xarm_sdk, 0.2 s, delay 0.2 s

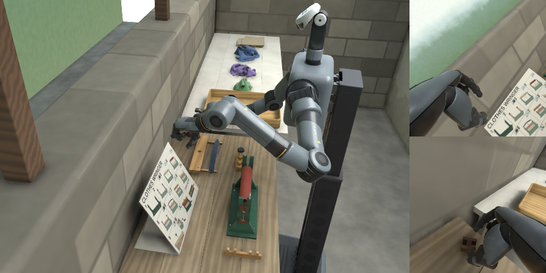R 670 -312 49, 35 27 -90, 49 -87 -7, 26, tips 17 17 123, 26 76 125, 6 44 75, -13 40 67. L 445 499 502, 27 -7 -96, -93 23 -27, 18, tips 17 -22 123, 26 -70 125, 6 -43 74, -13 -40 67. Base. Camera 68 1548 1225, 23 -81 -53, -96 -29 2
right.set_servo_cartesian([669.9, -311.9, 49.1, -175.7, -25.6, 27.8])
right.set_gripper_position(233)
right.move_thumb(16.9, 17.0, 123.3)
right.move_index(26.2, 75.8, 124.8)
right.move_middle(5.6, 43.8, 74.5)
right.move_ring(-13.1, 40.4, 66.5)
left.set_servo_cartesian([445.1, 498.7, 502.3, -164.1, -0.1, -103.9])
left.set_gripper_position(163)
left.move_thumb(16.6, -22.0, 123.2)
left.move_index(25.7, -70.3, 124.6)
left.move_middle(5.6, -43.4, 74.4)
left.move_ring(-13.1, -40.5, 66.8)
base.move(0.0, 0.0, 0.0)

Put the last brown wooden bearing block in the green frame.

right.set_servo_cartesian([669.7, -311.5, 26.1, -175.7, -25.6, 27.8])
right.set_gripper_position(235)
right.move_thumb(17.0, 16.9, 123.3)
right.move_index(26.2, 75.5, 124.8)
right.move_middle(5.6, 43.7, 74.2)
right.move_ring(-13.3, 40.3, 66.0)
left.set_servo_cartesian([445.4, 498.9, 501.9, -164.1, -0.1, -103.9])
left.set_gripper_position(165)
left.move_thumb(16.7, -22.0, 123.3)
left.move_index(25.8, -70.3, 124.6)
left.move_middle(5.6, -43.4, 73.8)
left.move_ring(-13.1, -40.5, 66.9)
